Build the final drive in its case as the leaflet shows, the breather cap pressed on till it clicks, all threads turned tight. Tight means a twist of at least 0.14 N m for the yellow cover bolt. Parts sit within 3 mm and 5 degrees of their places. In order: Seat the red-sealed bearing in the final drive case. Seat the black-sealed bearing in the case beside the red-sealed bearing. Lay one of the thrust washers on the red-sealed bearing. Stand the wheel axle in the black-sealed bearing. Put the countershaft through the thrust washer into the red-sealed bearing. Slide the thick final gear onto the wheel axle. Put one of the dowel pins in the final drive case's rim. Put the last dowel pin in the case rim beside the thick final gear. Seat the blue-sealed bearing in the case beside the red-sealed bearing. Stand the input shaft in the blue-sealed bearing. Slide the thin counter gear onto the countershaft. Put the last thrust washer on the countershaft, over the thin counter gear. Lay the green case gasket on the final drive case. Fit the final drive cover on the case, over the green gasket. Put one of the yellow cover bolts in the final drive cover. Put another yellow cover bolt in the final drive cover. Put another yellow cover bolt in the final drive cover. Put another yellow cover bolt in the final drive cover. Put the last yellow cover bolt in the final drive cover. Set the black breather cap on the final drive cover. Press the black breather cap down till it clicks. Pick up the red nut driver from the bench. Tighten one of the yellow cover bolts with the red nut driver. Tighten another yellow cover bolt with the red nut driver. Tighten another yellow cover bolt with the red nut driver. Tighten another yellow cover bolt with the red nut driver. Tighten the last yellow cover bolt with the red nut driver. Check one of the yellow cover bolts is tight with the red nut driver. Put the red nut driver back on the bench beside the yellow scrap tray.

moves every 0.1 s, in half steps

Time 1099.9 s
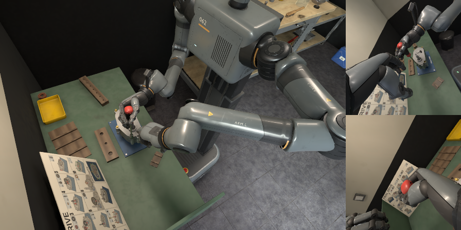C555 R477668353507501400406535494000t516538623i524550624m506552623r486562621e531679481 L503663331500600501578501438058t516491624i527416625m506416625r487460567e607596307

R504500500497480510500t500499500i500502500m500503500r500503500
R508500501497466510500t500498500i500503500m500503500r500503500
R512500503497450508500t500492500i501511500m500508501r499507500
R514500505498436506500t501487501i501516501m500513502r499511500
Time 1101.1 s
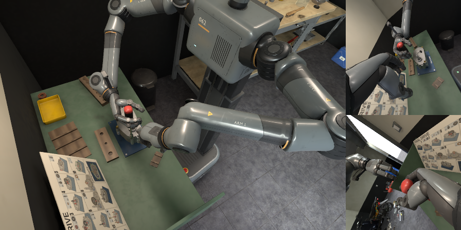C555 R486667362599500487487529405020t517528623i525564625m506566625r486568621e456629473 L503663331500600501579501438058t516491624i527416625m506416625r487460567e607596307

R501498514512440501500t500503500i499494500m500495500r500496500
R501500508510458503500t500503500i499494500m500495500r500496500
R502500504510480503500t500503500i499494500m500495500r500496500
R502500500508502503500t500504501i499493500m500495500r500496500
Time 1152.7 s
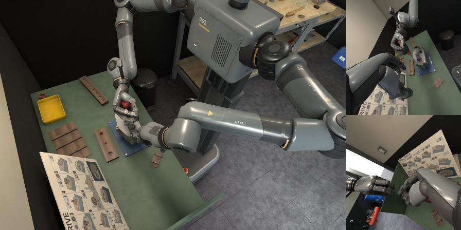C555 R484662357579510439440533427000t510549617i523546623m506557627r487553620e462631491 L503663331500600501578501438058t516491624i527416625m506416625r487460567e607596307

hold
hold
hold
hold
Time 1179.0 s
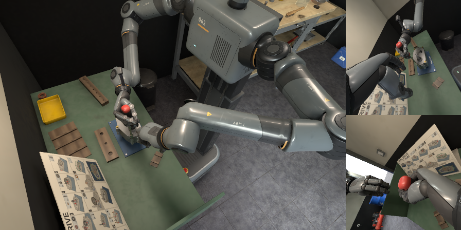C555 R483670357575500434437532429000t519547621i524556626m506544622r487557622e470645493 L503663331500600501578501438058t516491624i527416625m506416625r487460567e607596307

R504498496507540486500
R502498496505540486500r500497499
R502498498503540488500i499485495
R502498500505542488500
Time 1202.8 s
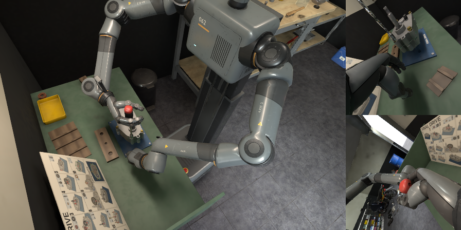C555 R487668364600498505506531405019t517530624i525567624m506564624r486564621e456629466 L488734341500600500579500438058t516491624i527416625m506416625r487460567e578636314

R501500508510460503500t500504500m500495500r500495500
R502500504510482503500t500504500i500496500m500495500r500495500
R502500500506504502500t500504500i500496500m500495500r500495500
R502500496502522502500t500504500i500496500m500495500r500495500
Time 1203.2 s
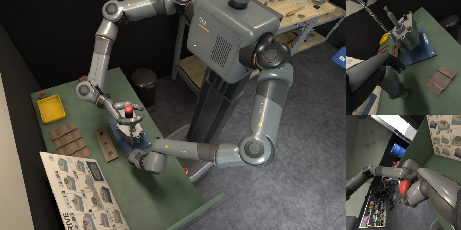C555 R487668364599499513513536408010t517534624i525562624m506558625r486559621e455626459 L488734341500600500579500438058t516491624i527416625m506416625r487460567e578636314

R500500494502540500500t500504500i500496500m500495500r501494500
R501500490502554500500t500505500i500496500m500495500r501494499
R499500486502568498500t501507499i500496500m500496500r501493499e511504593
R499502484502578498500t501508499i500496500
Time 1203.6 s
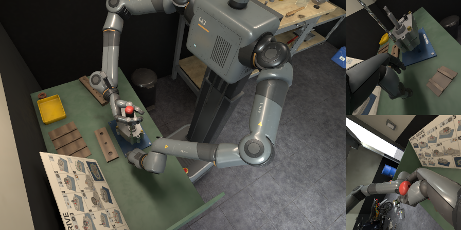C555 R486668360595499470473536411005t516533625i524557624m506552625r487556622e456627475 L488734341500600500579500438058t516491624i527416625m506416625r487460567e578636314

R497504486502576496500t501509499i500496500
R499504490502568496500t501506499i500496500
R501506488502562494500
R499506486501562492500t503512497i500498499m500498499
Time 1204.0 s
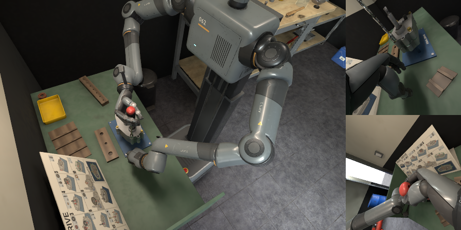C555 R484668356570501429433536435003t513533625i524553625m506551625r487556622e469643492 L488734341500600500579500438058t516491624i527416625m506416625r487460567e578636314

R493506489501566492500t504517495i500496498m500497498
R486508493499570492500t505522493i500495497m500496498e699648489
R486508497499572490500t504520494i500496498r500495498e712620458
R490504497499566488500e699582439
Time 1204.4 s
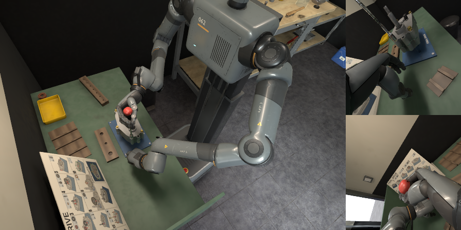C555 R479669353529501404410533473000t516542622i524552623m506552625r487557622e506672492 L487734341500600500579500438058t516491624i527416625m506416625r487460567e578636314

R496502498499556486500e665546434
R502500498499542486500t501508498i499494498
R506500496499522486500t499496502i500497499m500507502r500500499
R510500497497506490500t498482504i501505499m500515502r499507499
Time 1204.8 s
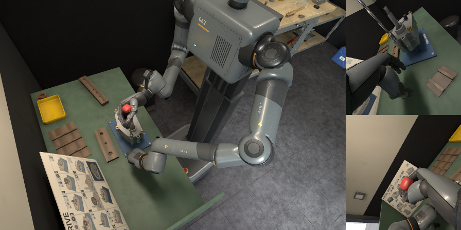C555 R477669353507501400405531493000t519547620i525559625m506549623r486560622e530678482 L488734341500600500579500438058t516491624i527416625m506416625r487460567e578636314

R510498499497494492500t497476504i501510499m500518502r499508500
R510500501498484496500m500514501r499508499
R510500501498468502500t499489501m500510501
R510502503496454504500
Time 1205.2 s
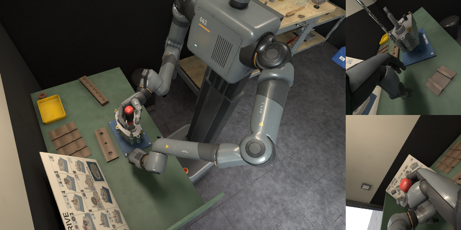C555 R480669353521500402407530480024t516526624i525568625m506566624r485568621e521677487 L488734341500600500579500438058t516491624i527416625m506416625r487460567e578636314

R510500505496438504500r500501500
R513500509498426504500
R513500513498418504500
R509500515500414502500e324352469
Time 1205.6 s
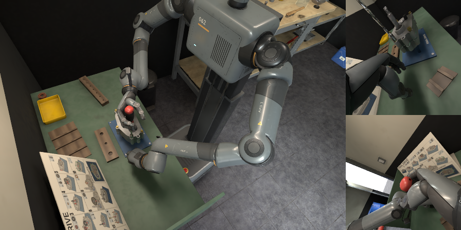C555 R485669356573497431434526429028t517524624i526569625m506569625r485569621e481657494 L488734341500600500579500438058t516491624i527416625m506416625r487460567e578636314

R503498518502414502500e365366434
R502500522504412500500t500504500i500498500m500497500r500498500e403396408
R500498522506416500500t500506500i500495500m500494500r500495500e434428395
R500500520508420501500t500506500e460454389
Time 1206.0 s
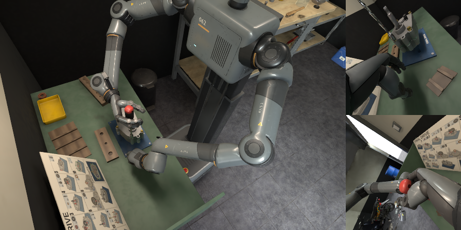C555 R487668362599498486488528405021t517528624i525566625m506565625r486566621e459635476 L488734341500600500579500438058t516491624i527416625m506416625r487460567e578636314

R499500516510432503500t500505500i500495500m500494500r500495500
R499498512510448503500t500505500i500495500m500494500r500495500
R501500508510468503500t500505500i500495500m500494500r500495500
R502500504510486503500t500505500i500495500m500494500r500495500
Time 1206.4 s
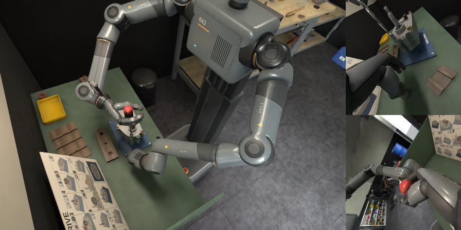C555 R487668365598498518518535408009t517534624i525560625m506558625r486561621e456630459 L488734341500600500579500438058t516491624i527416625m506416625r487460567e578636314

Rt500505500i500495500m500494500r500495500
Rt500506500i500495500m500494500r500495500
R502502502t501507499i500495500r501494500
Rt501509499i499495500r501494499
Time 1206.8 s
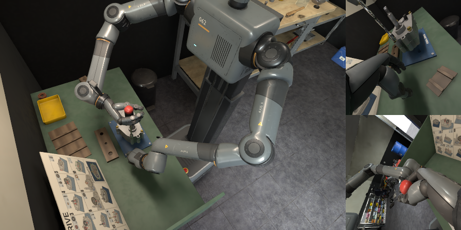C555 R487668365598499519518535408003t516534625i524555625m506552625r486559622e456630458 L488734341500600500579500438058t516491624i527416625m506416625r487460567e578636314

Rt502510497i500497499m500498499r501490499
Rt502515496i500495498m500496498
Rt504519494i499493497m500495498
R498502502504508500500
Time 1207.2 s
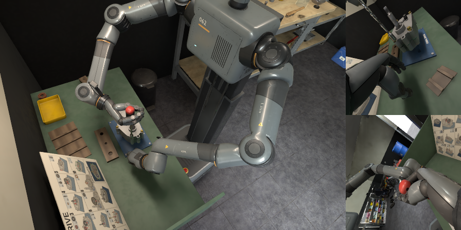C555 R487668364598499519518534408000t516539624i524549623m506550625r487556623e456630458 L488734341500600501579500438058t516491624i527416625m506416625r487460567e578636314

R498500500506524500500r500494498
R502500502510540499500
R504498506514554497500r500494497e495474588 L501496508
R504494502515568493500t499505499m500504501e499468594
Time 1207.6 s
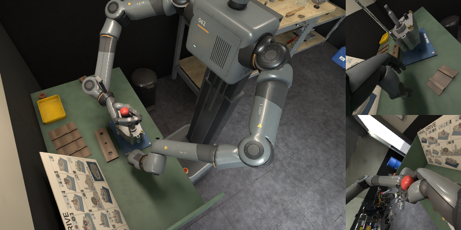C555 R485669361599500488488530405000t519549620i524558626m506543622r487557622e456630469 L487734340500600501579500438058t516491624i527416625m506416625r487460567e578636314

R506496496515578491500r500495498e514488603
R507498490515580489500r500497499
R507500490515570487500e552556584 L504498498
R507502490513562487500r500496498e573588566
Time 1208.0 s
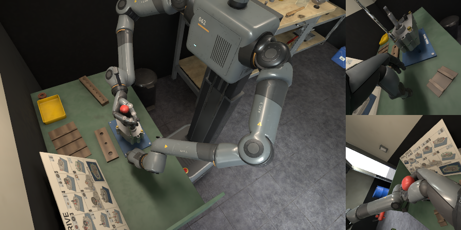C555 R483669357580501440442532425000t519549620i524558626m506544622r486560622e463637489 L487734341500600500578500438058t516491624i527416625m506416625r487460567e578636314

R509500491509560487500r500496498
R507498492507566484500e656652528
R500496494505572484500r500498499e683646498
R494496496501572482500
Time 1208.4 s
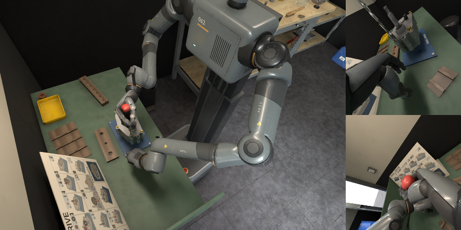C555 R480669354544502410415532459000t519550620i524558626m506546622r486561621e493665495 L487734341500600500578500438058t516491624i527416625m506416625r487460567e578636314

R494494494499570482500e705592439
R494496496499560484500r500498499
R496494496499546486500r500498499
R500496496499528488500t499497501i499492497m500506501r500499500
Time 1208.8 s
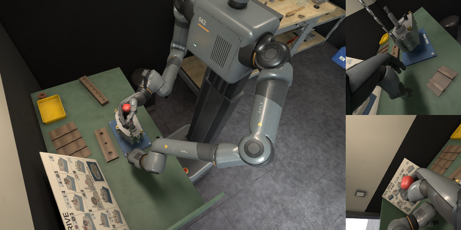C555 R477669353509501400406533492000t519551620i525559626m506547623r486563621e529678483 L488734341500600500579500438058t516491624i527416625m506416625r487460567e578636314

R504496498497512492500t498484503i500502498m500515502r500504500
R506498500496498496500t498475504i501510499m500519502r499506500
R506498502498488500500t498478503i501509499m500515501
R508498503498472504500t499486501m500510500
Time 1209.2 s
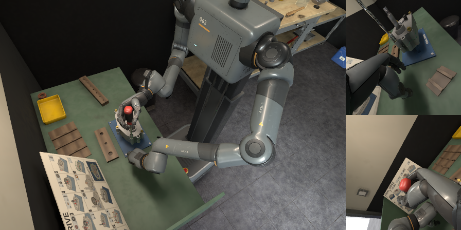C555 R479669353515499401406531486022t517528624i525567625m506565624r485568621e530678483 L488734341500600500579500438058t516491624i527416625m506416625r487460567e578636314

R508500503498458506500m500505500
R510500505498442506500
R514498507498430506500
R513500511498424504500
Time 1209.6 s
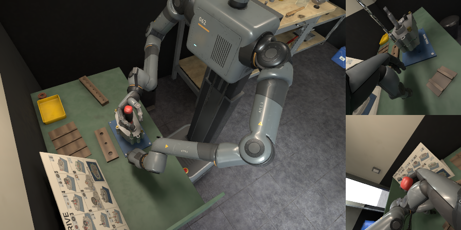C555 R484669354557498418421527445028t517525623i525569625m506569624r485569621e496667494 L488734341500600500579500438058t516491624i527416625m506416625r487460567e578636314

R511500513500424502500
R505500516500424500500
R501498518502422500500
R499498518504422500500t500503500i500496500m500497500r500497500e421406408
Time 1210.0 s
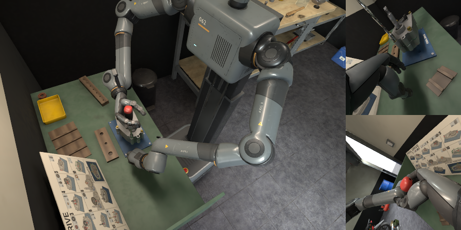C555 R486668359592497461463526411028t517525623i525569625m506569624r485569621e463638485 L488734341500600500579500438058t516491624i527416625m506416625r487460567e578636314

R499498520506422500500t500505500i499494500m500496500r500495500 L500500500
R502500520510424503500m500496500
R501498516510434503500t500504500i499494499m500496500r500495500
R499498512510450503500t500503500i499494499m500496500r500495500
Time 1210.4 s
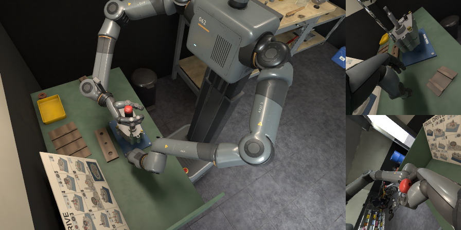C555 R487668364599498510510532406016t517530623i525561625m506564624r486563621e456628464 L488734341500600500579500438058t516491624i527416625m506416625r487460567e578636314

R500500506510472503500t500503500i499495500m500496500r500495500
R502500502508492503500t500504500i500496500m500495500r500495500
R502500498504514502500t500504500i500496500m500495500r500495500
R500500494502532500500t500504500i500495500m500495500r500495500
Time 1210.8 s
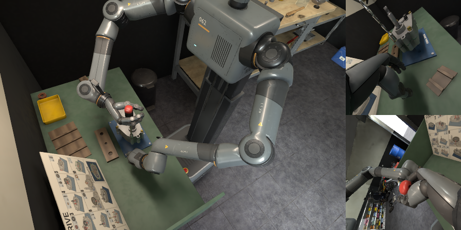C555 R487668364600499510509536407007t516533623i524556624m506558624r486558621e455627460 L488734341500600500579500438058t516491624i527416625m506416625r487460567e578636314

R501500492502548500500t500504500m500495500r500495500
R499500488502560500500t500505500i500496500m500495500r500494500e507500589
R499500486502572498500t501506500m500495500e519512598
R499502486502578496500t501508499r500498499e537540599
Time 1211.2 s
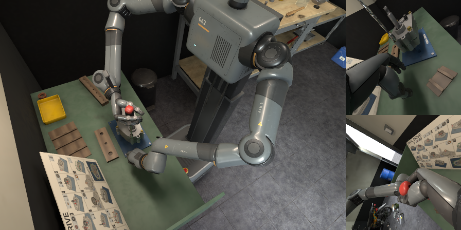C555 R486668359593499464466536413002t515533625i524552625m506552625r487555622e457628478 L488734341500600500579500438058t516491624i527416625m506416625r487460567e578636314

R497502488502574496500t501509499e555568590
R499504488502566496500t502509497i500497499r500497499e581604574
R501506486500562494500t503513496i500495498m500498499r500497499
R495506488501566492500t504516494i499491497m500496498
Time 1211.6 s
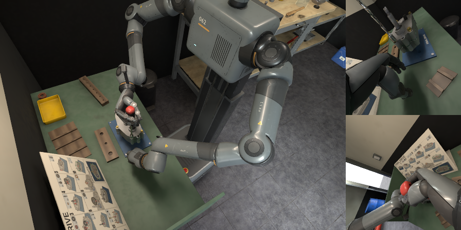C555 R484668355566501425429536439000t515536624i524549624m506550624r486558622e472647494 L488734341500600500579500438058t516491624i527416625m506416625r487460567e578636314

R489508489499572492500r500496498e698666501
R486508495499574490500r500496498e711636468
R490500497497570490500t502511497e705598443
R496498498497560488500r500498499e682560433
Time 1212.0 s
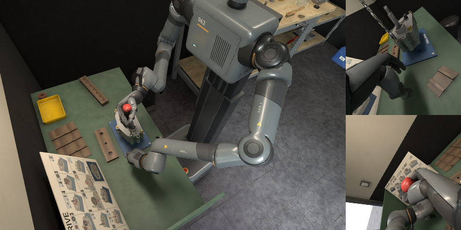C555 R478669354522501402408535480000t518547620i524554626m506544622r486560621e512675490 L487734341500600500579500438058t516491624i527416625m506416625r487460567e578636314

R500498496497546490500i499489496m500503501r500498499
R502500494497528488500t500499500i500495497m500508502r500499500
R506500494497510490500t499487503i500504499m500517503r500503500
R510496499496496494500t498478504i501513500m500520503r499506500
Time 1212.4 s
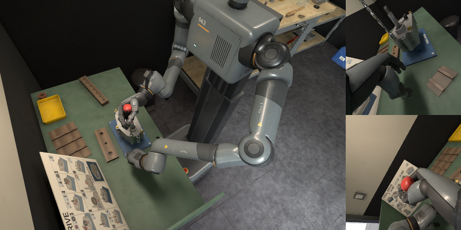C555 R477669353508501400406532493000t519541622i524558625m506554623r486564621e531678482 L488734341500600500579500438058t516491624i527416625m506416625r487460567e578636314

R510498501496488498500t498480503i501512499m500515501r499506499
R510498501496474502500i501509499m500511500
R510500503498458504500m500506500r500502500
R510502505498442506500
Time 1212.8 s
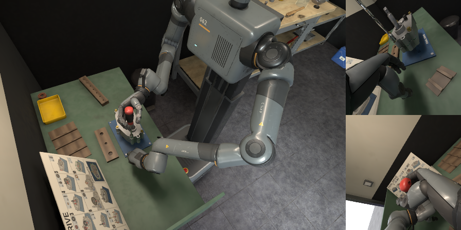C555 R481669353532499405409529469027t517525624i525569625m506568624r485569621e516676489 L488734341500600500579500438058t516491624i527416625m506416625r487460567e578636314

R512502507496430506500
R513500511498418504500
R513500515500410502500e303344479
R502498520502410500500
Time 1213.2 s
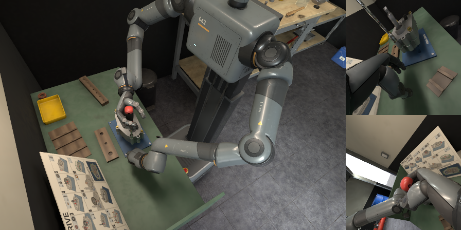C555 R486669357581498441444526422028t517525624i526569624m506569624r485569621e475651492 L488734341500600500579500438058t516491624i527416625m506416625r487460567e578636314

R500500522504410500500
R498498522506414500500
R500498520508420501500
R501500518510432503500
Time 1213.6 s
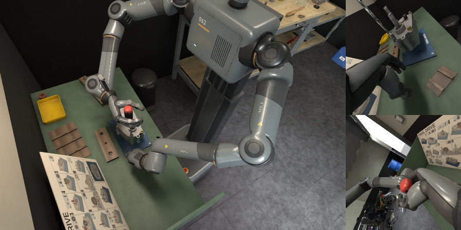C555 R487668363600498497498530404028t517525624i526569624m506569624r485569621e458633471 L488734341500600500579500438058t516491624i527416625m506416625r487460567e578636314

R501500514510444503500
R499500508506464502500
R500500504
hold
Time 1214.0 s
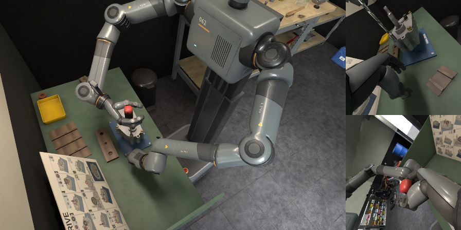C555 R487668365598498518517533407028t517525624i526569624m506569624r485569621e456630459 L488734341500600500579500438058t516491624i527416625m506416625r487460567e578636314

hold
hold
hold
R500498496506502502500t500505500i500496500m500496500r500495500
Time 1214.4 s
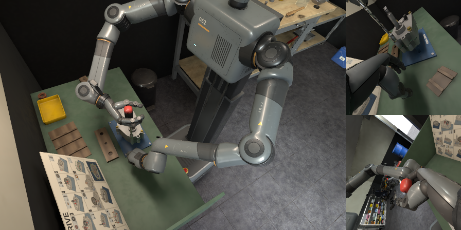C555 R487668365598499518517534407028t517525624i526569624m506569624r485569621e456630459 L488734341500600500579500438058t516491624i527416625m506416625r487460567e578636314

R498498498510502505500
Rt500505500i500496500m500495500r500495500
R502500502502498502500t500504500i500496500m500495500r500495500
R502500500t500504500i500496500m500495500r500495500
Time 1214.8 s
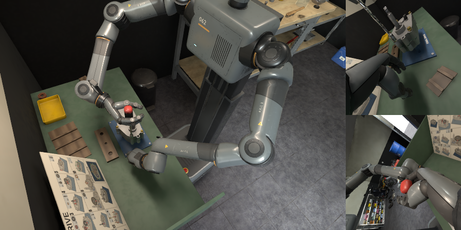C555 R486668365598500518516538409016t517531624i525564625m506563624r486562621e456628459 L488734341500600500579500438058t516491624i527416625m506416625r487460567e578636314

Rt499504500i500495500m500495500r500495500
Rt499504500i500495500m500495500r500495500
Rt500504500i500495500m500495500r500495500
R500500498500514500500t500504500i500495500m500495500r500495500
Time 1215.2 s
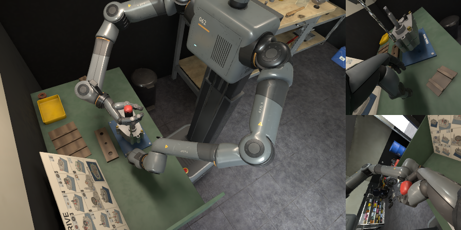C555 R486668365599501517515537409006t516534624i524558625m506556625r487557621e456628459 L488734341500600500579500438058t516491624i527416625m506416625r487460567e578636314

R500500494500532500500t500505500i500495500m500495500r501494500
R501500492500548500500t500506500i500495500m500495500e499494570
R499500490500560498500t501507500i500496500e500482580
R499500488502572498500t501505499i500499500m500499500e509490589
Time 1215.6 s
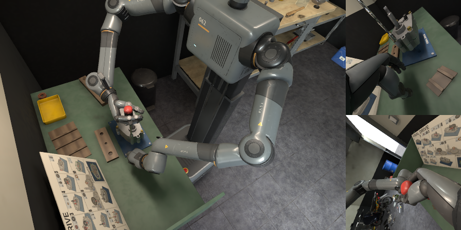C555 R486668360598501479480535409003t516533625i524553625m506551625r487555622e455627472 L488734341500600500579500438058t516491624i527416625m506416625r487460567e578636314

R499502486502578496500t502513496i500496498m500498499e531526597
R497504488502574496500t502519494i499493497m500497498e549562590
R499506490504566494500t502521493i499492497m500496498
R501506490505562492500t502517495
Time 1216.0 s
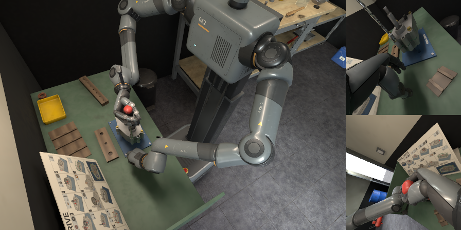C555 R484668356575502434437534430000t517540623i524550624m506550624r487556622e465638490 L488734341500600500579500438058t516491624i527416625m506416625r487460567e578636314

R499506492503564492500
R494504494501568488500e680656510
R494500496499572486500e694634477
R496498496499572486500e696604451
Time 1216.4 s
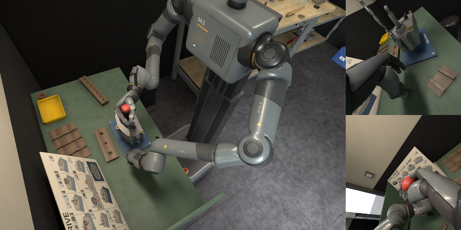C555 R479669354536503407411532467000t519549620i524557626m506544622r486559623e499669493 L487734341500600500579500438058t516491624i527416625m506416625r487460567e578636314

R498498496499564484500r501493497
R500496496497550484500
R502498496495534486500t499501500i499489496m500506502r500495498
R504498494495516490500t498490502i500500498m500514502r500502499
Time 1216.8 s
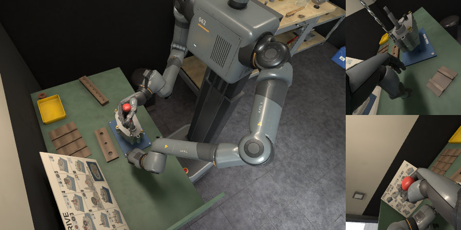C555 R476669354506503400405531495000t519548620i524558626m506545622r486559622e530678483 L488734341500600500578500438058t516491624i527416625m506416625r487460567e578636314

R508498495495500492500t498479503i501511500m500518502r499509499e500500498
R510498497496490496500t498478503i501511499m500521502r499508499
R510500501496476500500m500515502r499508500
R510500501496462504500m500508501
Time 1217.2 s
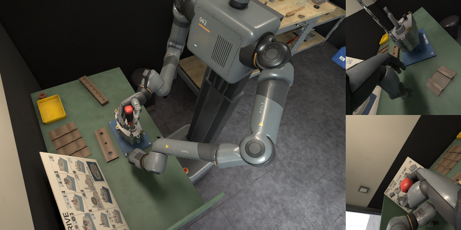C555 R479669353520501402406529481025t517526624i525568625m506568625r486568621e523678485 L488734341500600500579500438058t516491624i527416625m506416625r487460567e578636314

R510500503498446506500r500502500
R512500507498432504500
R513500511498422502500
R513500513500416502500
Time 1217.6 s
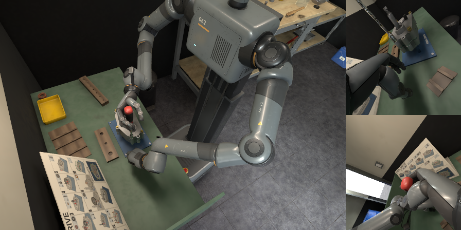C555 R484669355566499425428526436028t517525624i525569625m506569625r485570621e486661494 L488734341500600500579500438058t516491624i527416625m506416625r487460567e578636314

R507500517502414500500e339350454
R500500520504414500500e383376423
R502500522508414501500t500506500i499494500m500494500r500495500e419410402
R500498522510416501500
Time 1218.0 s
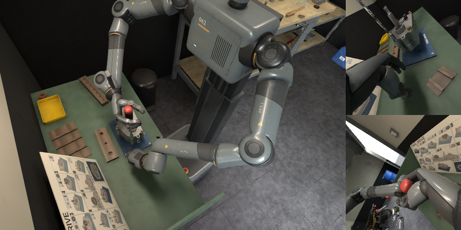C555 R487668361598499478479528406023t517527624i525566625m506567625r486567621e460636480 L488734341500600500579500438058t516491624i527416625m506416625r487460567e578636314

R500500520512424501500i499493500r500495500
R499500514510438503500t500505500i499493500m500494500r500495500
R501500510510456503500t500504500i499493500m500494500r500495500
R502500506510478503500t500504500i499493500m500494500r500495500
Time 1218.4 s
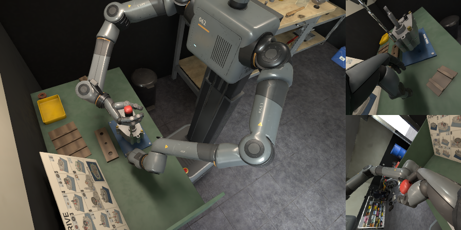C555 R486668365599500517516535408009t517533624i524558625m506559625r486561621e456629460 L488734341500600500579500438058t516491624i527416625m506416625r487460567e578636314

R502500500508500503500t500505500i499493500m500494500r500495500
R502500498504520500500t500505500m500494500r501494500
R500500494502538500500t501506500i500496499m500494500
R501502492502552500500t501507499r501493499e498484574
